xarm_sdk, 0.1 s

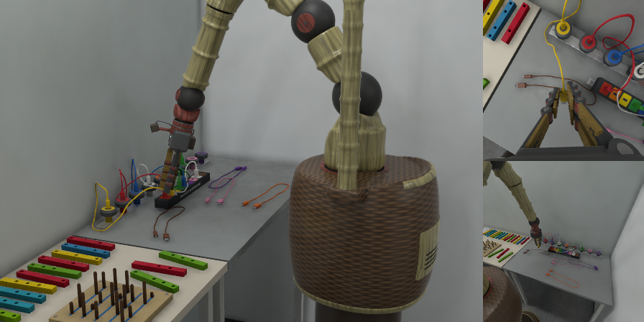R 592 102 113, 20 19 -96, 68 -73 0, 16. Base. Camera -595 1581 734, 51 -82 -28, -85 -53 0
arm.set_servo_cartesian([591.7, 101.7, 112.7, -179.8, -15.8, 42.8])
arm.set_gripper_position(101)
base.move(0.0, 0.0, 0.0)

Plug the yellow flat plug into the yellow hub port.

arm.set_servo_cartesian([595.2, 91.1, 118.8, -180.3, -21.2, 41.6])
arm.set_gripper_position(0)
base.move(-0.1, 0.2, 0.0)
